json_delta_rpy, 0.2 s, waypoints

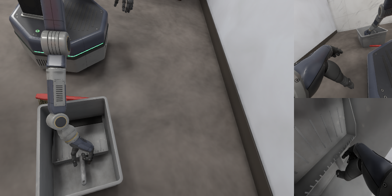R 235 -777 60, -2 -74 -68, 92 25 -31, 27, tips 15 18 124, 15 75 126, 6 43 74, -10 40 66, -22 39 59. L 321 52 319, -21 -47 -86, -50 80 -32, 96, tips 15 12 123, 21 -106 124, 4 -106 125, -13 -107 122, -28 -104 102. Camera 363 -951 921, 16 53 -83, 98 0 19

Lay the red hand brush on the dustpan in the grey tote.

{"right": {"position": {"x": 0.0, "y": 7.2, "z": 16.6}, "rotation": {"roll": 0.3, "pitch": -0.1, "yaw": -0.8}, "grip": 0.30, "thumb": {"thumb_x": 0.5, "thumb_y": -0.1, "thumb_z": 0.1}, "index": {"index_x": 0.0, "index_y": 2.0, "index_z": 0.0}, "middle": {"middle_x": 0.0, "middle_y": 0.1, "middle_z": -0.1}, "ring": {"ring_x": 0.0, "ring_y": -0.1, "ring_z": 0.1}, "little": {"little_x": 0.2, "little_y": 0.0, "little_z": 0.0}}, "left": {"rotation": {"roll": -0.1, "pitch": -0.1, "yaw": 0.0}}}
